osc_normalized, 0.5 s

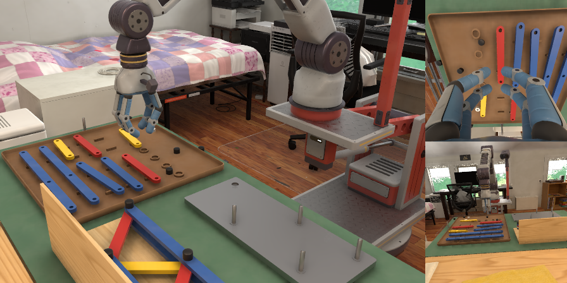R 931 -40 113, 0 1 -100, 100 -1 0, 17, tips 18 -17 147, 18 17 147, -18 16 147, -18 -16 147. Base. Camera 1381 802 508, -57 -71 -42, -78 62 1

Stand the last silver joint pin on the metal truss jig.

[0.041, -0.755, 0.001, 0.000, 0.000, 0.000, 0.72, 0.000, 0.000, 0.000, 0.000, 0.000, 0.000, 0.000, 0.000, 0.000, 0.000, 0.000, 0.000, 0.000, 0.000, 0.000]
